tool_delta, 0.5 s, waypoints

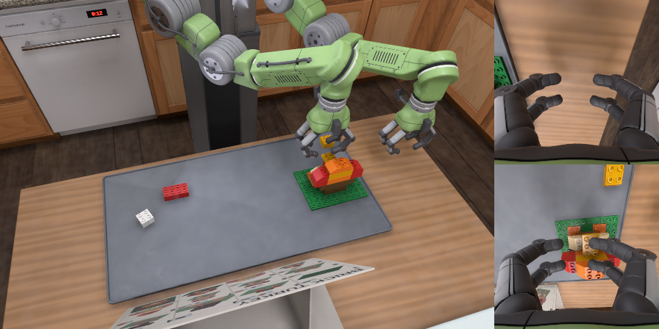R 187 693 634, 0 100 0, 97 0 22, 33, tips 18 -25 130, 18 24 131, -18 25 130, -18 -25 130. L 424 753 701, 0 100 0, 96 0 29, 42, tips 18 29 131, 18 -29 131, -18 -29 131, -18 29 130. Base. Camera 806, 0 76 65, 100 0 0

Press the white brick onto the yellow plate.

R488312518501500554501t500500500i500500500m500500500r500500500 L500499500500500500501i500500500m500500500r500500500 B500500500
